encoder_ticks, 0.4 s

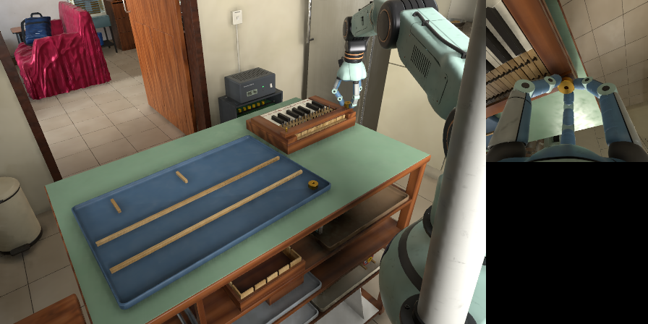R joints 34 66 39 3 70 111, 569 -394 905, 0 0 -100, -83 -56 0, 21, tips 0 -18 146, 11 14 146, -15 12 146. Torso joints 305. Base. Camera -159 542 1415, 70 -46 -55, -57 -82 -5
2435,2802,2491,2084,2846,3308,21,0,-18,146,11,14,146,-15,12,146,305,0,0,2048

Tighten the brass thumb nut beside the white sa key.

2436,2802,2490,2086,2848,3327,2,0,7,131,-1,0,138,6,-18,124,305,0,0,2049
